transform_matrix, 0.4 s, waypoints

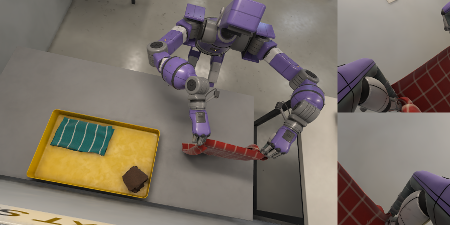R 735 -69 1139, 49 13 -86, 83 23 51, 0, tips 14 34 124, 17 46 124, 6 45 63, -10 43 56. L 721 179 1144, 45 -23 -86, -77 39 -50, 0, tips 16 -42 126, 16 -53 126, 7 -45 63, -10 -43 55. Base. Camera 939 -240 1882, -38 4 -93, -20 97 12
right matrix: -0.269 0.829 0.491 0.735 0.963 0.233 0.135 -0.069 -0.003 0.509 -0.861 1.139; gripper: 0.000; thumb: 0.014 0.034 0.124; index: 0.017 0.046 0.124; middle: 0.006 0.045 0.063; ring: -0.010 0.043 0.056
left matrix: -0.451 -0.772 0.448 0.721 -0.893 0.388 -0.229 0.179 0.003 -0.504 -0.864 1.144; gripper: 0.000; thumb: 0.016 -0.042 0.126; index: 0.016 -0.053 0.126; middle: 0.007 -0.045 0.063; ring: -0.010 -0.043 0.055
base: 0.000 0.000 0.000

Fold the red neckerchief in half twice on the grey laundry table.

right matrix: -0.218 0.678 0.702 0.830 0.976 0.152 0.155 -0.069 -0.002 0.719 -0.695 1.165; thumb: 0.017 0.060 0.114; index: 0.022 0.024 0.112
left matrix: -0.273 -0.670 0.690 0.823 -0.962 0.193 -0.193 0.183 -0.003 -0.717 -0.698 1.168; thumb: 0.018 -0.070 0.113; index: 0.022 -0.024 0.112; ring: -0.010 -0.042 0.056
